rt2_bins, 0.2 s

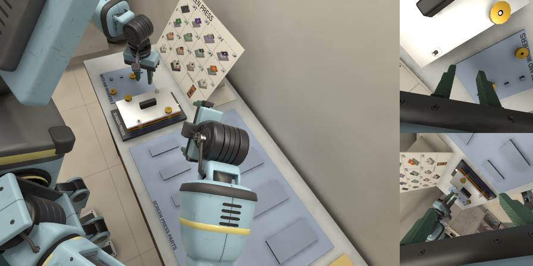R 459 -225 1100, 20 66 -73, -60 -50 -62, 110. L 507 138 931, 1 0 -100, -62 78 -1, 37. Base. Camera 219 -501 1631, 39 39 -83, 81 -58 10

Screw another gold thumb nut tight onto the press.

0 128 128 128 128 128 128 1 128 144 124 128 128 159 170 128 128 128
